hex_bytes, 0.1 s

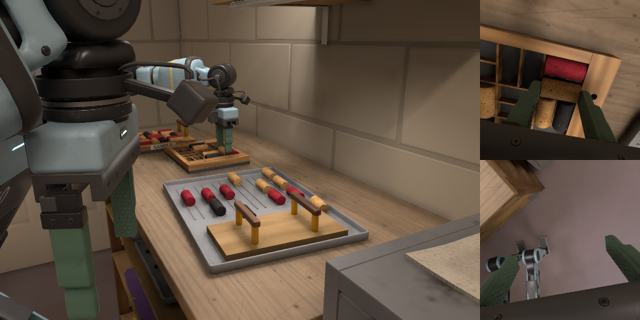R -115 176 299, 0 100 0, 3 0 -100, 110. L -53 319 1167, 0 100 0, 44 0 -90, 48. Base. Camera 369, -1 30 95, 100 2 0

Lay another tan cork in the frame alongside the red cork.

8008008008008008000008007FE818800800800990800800800
